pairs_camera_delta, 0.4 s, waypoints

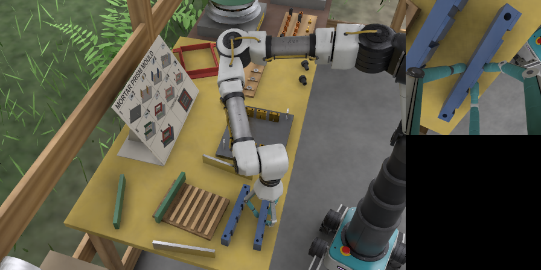R 196 259 1286, 4 67 75, 97 17 -20, 30, tips 0 -20 200, 19 13 199, -17 13 200. Base. Camera 1166, -4 -67 -74

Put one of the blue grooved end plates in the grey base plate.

position x=+1 y=+0 z=+0 grip=-15 thumb thumb_x=+0 thumb_y=+31 thumb_z=-15 index index_x=-20 index_y=-28 index_z=-11 middle middle_x=+19 middle_y=-29 middle_z=-13 | base forward=+0 left=+0 turn_left=+0.0
